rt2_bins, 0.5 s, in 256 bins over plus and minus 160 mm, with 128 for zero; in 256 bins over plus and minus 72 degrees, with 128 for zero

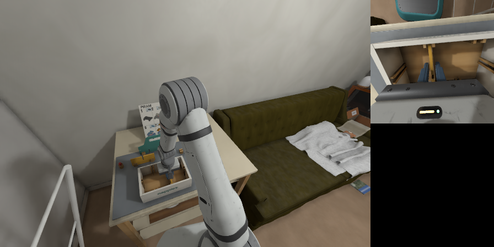R 433 146 68, 0 0 -100, -16 99 0, 16. Base. Camera 8 134 782, 77 -14 -62, -18 -98 0

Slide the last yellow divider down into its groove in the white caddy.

0 133 132 170 128 128 135 176 128 128 128
